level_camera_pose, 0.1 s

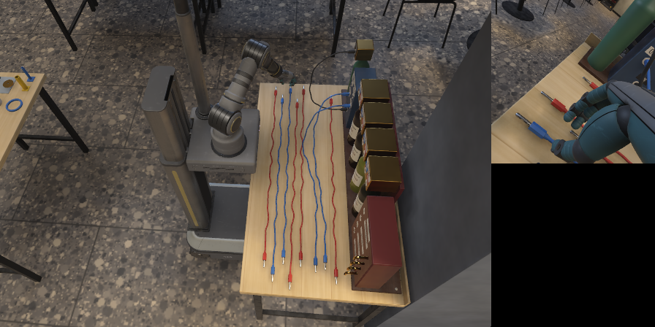R 129 1387 1315, 1 98 19, 100 1 -9, 24, tips 13 21 104, 18 58 105, 4 58 105. Base. Camera 1476, -5 85 52, 100 5 0
R532847579501598519600501491024t500500500i500500500m500500500 B500500500

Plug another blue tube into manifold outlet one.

R533849581501599517600500496025i500501500
